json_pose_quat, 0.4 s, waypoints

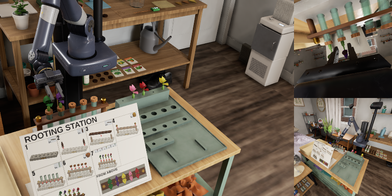R 503 -297 156, 93 1 -37, -2 100 0, 30. Base. Camera 1667 -666 1019, -67 47 -58, 52 85 8
{"arm": {"position": [0.503, -0.297, 0.156], "rotation": [0.561, -0.006, 0.828, 0.005], "gripper": 0.030}, "base": [0.000, 0.000, 0.000]}

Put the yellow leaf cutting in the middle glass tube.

{"arm": {"position": [0.432, -0.272, 0.190], "rotation": [0.560, -0.007, 0.828, 0.005]}}
